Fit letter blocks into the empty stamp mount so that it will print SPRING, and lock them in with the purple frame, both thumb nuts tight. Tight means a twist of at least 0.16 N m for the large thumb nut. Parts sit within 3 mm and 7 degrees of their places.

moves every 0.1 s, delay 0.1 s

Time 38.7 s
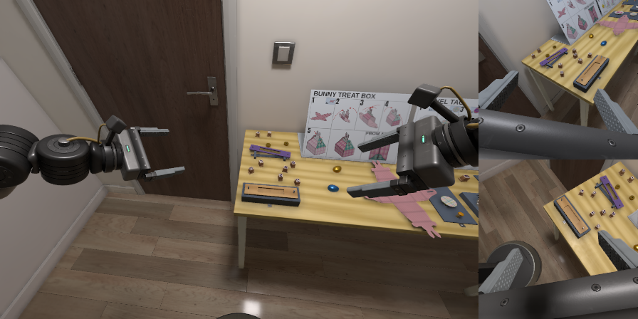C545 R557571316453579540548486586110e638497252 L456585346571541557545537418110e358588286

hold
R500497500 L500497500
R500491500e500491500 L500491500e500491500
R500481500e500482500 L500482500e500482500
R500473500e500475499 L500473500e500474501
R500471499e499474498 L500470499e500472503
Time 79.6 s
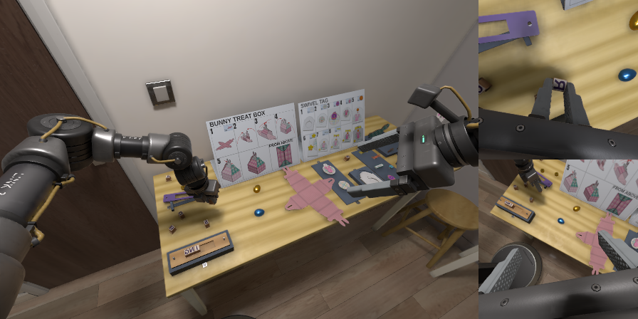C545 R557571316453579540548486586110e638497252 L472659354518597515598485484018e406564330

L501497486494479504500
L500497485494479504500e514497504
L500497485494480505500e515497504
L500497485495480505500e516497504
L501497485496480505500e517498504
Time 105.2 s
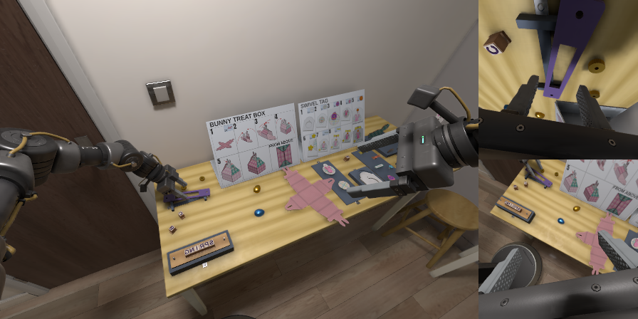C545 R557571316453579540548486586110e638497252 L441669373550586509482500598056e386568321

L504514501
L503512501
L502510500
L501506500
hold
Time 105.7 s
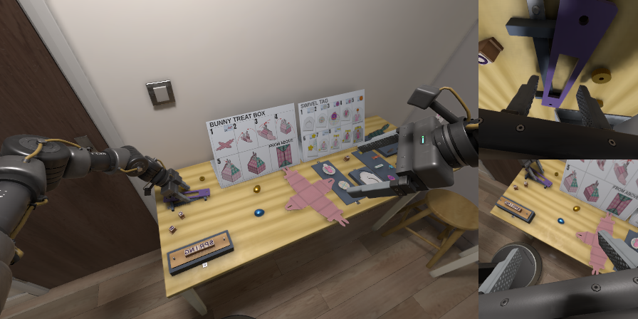C545 R557571316453579540548486586110e638497252 L443675374550586509482500598056e390572321

L500500500
L500500499500500500478
hold
L500500500
hold
hold
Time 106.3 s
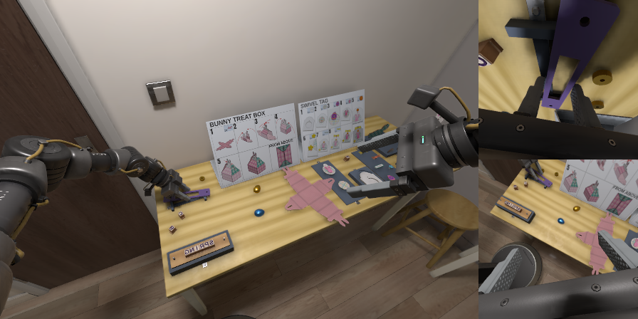C545 R557571316453579540548486586110e638497252 L443675374550586509482500598037e390573322

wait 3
L500492500
L500483499
L501470497500498500500e487476498
L504464492500497500500e483470495
L508464480500497500500
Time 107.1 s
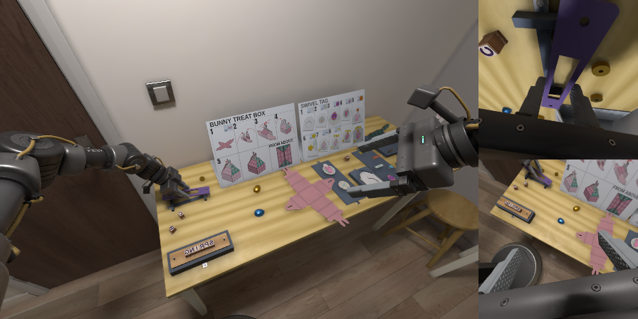C545 R557571316453579540548486586110e638497252 L443670373550586510481500598037e388569321

L513469467500497500500
L517478458500497500500
L519485454500497500500
L520490452500497500500e486494490
L520491452499497499500
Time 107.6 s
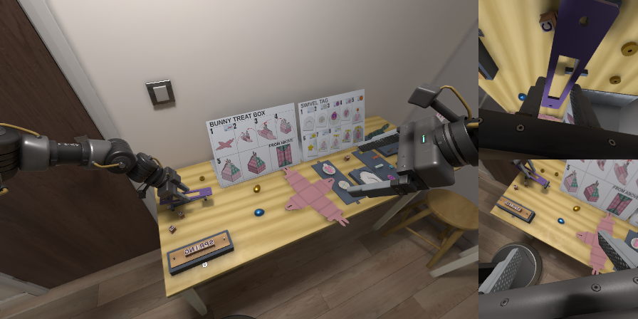C545 R557571316453579540548486586110e638497252 L449656358549586513475500597037e377559316

L520492452499497499500
L520493451
L520493451500497500500
L519493451500497500500e502503501
L519497451500497500500e507507504
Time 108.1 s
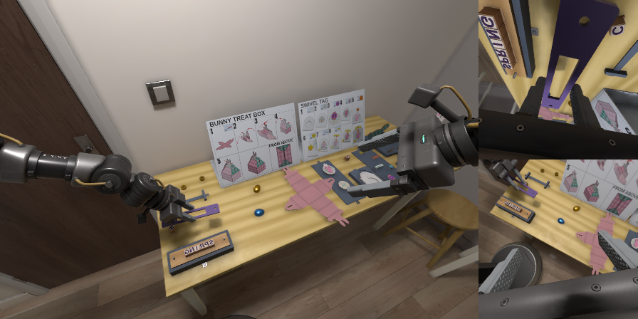C545 R557571316453579540548486586110e638497252 L459653335549586515470500596037e373559313

L519503454500497500500e510514506
L515515463499497500500e510523505
L510523475499497500500e509528502
L504525487500497500500e505525499
L502519495500497499500
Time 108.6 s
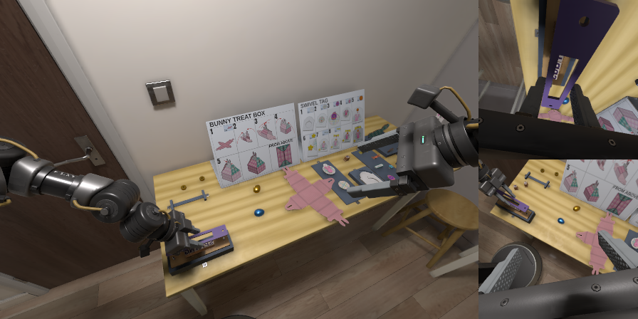C545 R557571316453579540548486586110e637497252 L466656316547586518465500594037e377567315

L500511499
hold
hold
hold
hold
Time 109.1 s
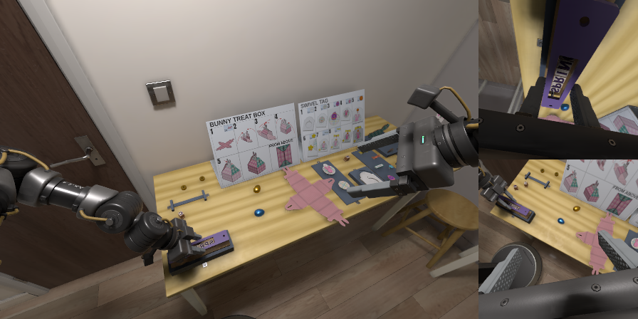C545 R557571316453579540548486586110e637497252 L467662314548586519463500593037e377572314

L500502500
L500504500
L500505500
L500505500
L500505499
L500505499
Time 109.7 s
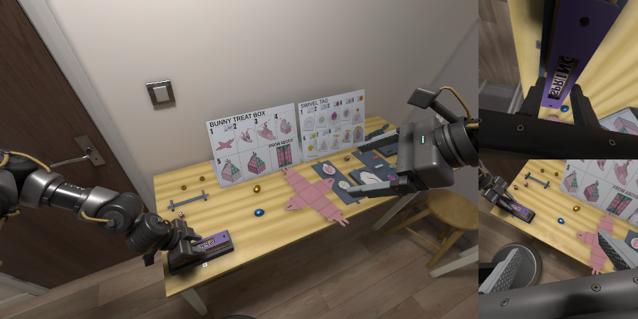C545 R557571316453579540548486586110e638497252 L467663315548586519463500593037e377573313

L500504500
L500504500
L500505500
L500507500
L500508500
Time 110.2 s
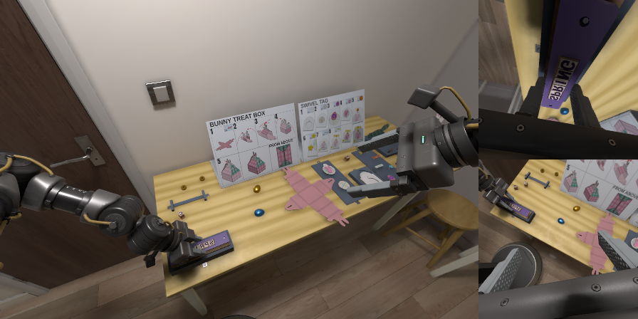C545 R557571316453579540548486586110e638497252 L467666314548586519463500593037e378575313

L500508500
hold
L500502500
L499502499500501501500
hold
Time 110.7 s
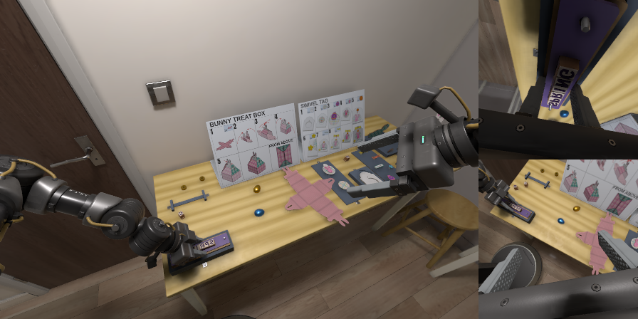C545 R557571316453579540548486586110e638497252 L467668315548586519463500593037e378577312

hold
L499502500500500500500
hold
hold
L499502500500500501511
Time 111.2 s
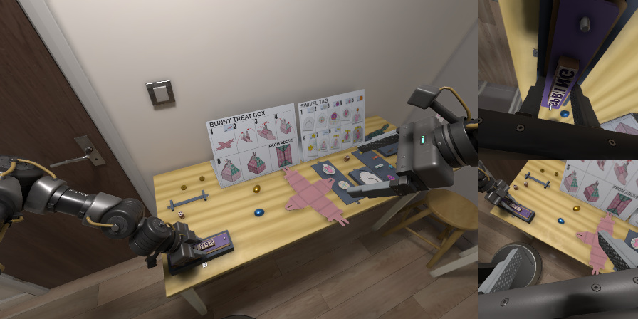C545 R557571316453579540548486586110e637497252 L467668315548586519463500593037e378577312

hold
hold
hold
L500498497
L500490497
